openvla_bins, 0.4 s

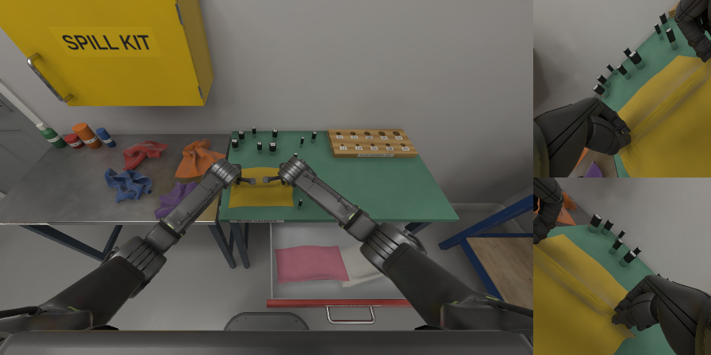R 63 13 776, 0 60 80, 0 -80 60, 0, tips 12 33 106, 16 45 106, 3 44 107, -11 38 103, -24 40 92. L -108 18 776, -1 60 80, 0 80 -60, 0, tips 13 -37 103, 17 -47 106, 3 -46 104, -11 -41 103, -23 -43 92. Base. Head 0 52. Camera 1496, 0 -61 -79

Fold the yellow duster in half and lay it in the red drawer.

125 121 116 132 128 128 0 128 128 128 128 128 128 128 128 128 128 128 128 128 128 128 125 120 117 132 128 128 0 128 128 128 128 128 128 128 128 128 128 128 128 128 128 128 128 128 128 128 128
